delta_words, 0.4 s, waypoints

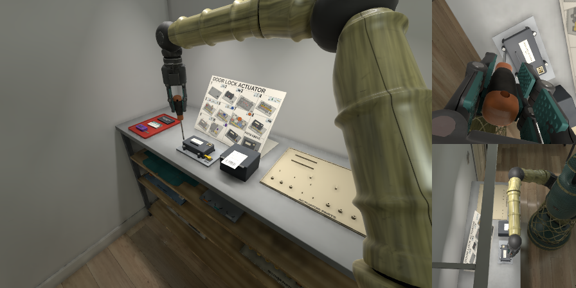R -147 264 673, 1 100 1, 99 -1 13, 30. Base. Camera 490, 0 55 83, 100 0 0

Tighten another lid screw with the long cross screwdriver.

R right 19 up 7 away 19 ccw 48 tipright 1 close 30 B500500500
